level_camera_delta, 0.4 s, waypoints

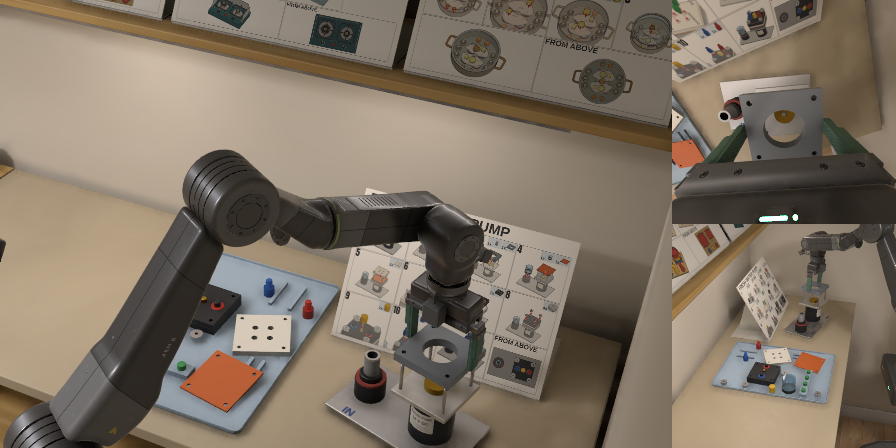R 211 1015 1161, 3 100 4, 77 0 -64, 109. Base. Camera 1219, 2 56 83, 100 -4 0

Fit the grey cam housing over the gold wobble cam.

R500527500500500500485 B500500500
